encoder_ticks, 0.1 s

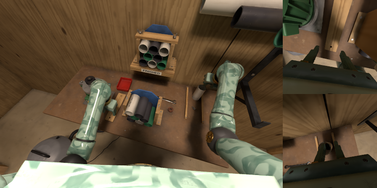R joints 34 1 18 79 24 -98 24, 585 -372 139, 44 -12 -89, -23 -97 1, 28. L joints 13 -1 -9 101 49 -141 46, 407 209 79, 3 10 -99, -26 -96 -10, 69. Torso joints 416. Base. Head 3 54. Camera 115 4 663, 59 3 -81, 5 -100 0
2434,2065,2256,2951,2317,938,2321,28,2197,2038,1948,3199,2605,447,2575,69,416,0,0,2048,2083,2662

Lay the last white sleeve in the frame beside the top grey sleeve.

2422,2073,2242,2915,2304,995,2313,28,2197,2038,1948,3199,2605,447,2575,69,416,0,0,2048,2085,2663
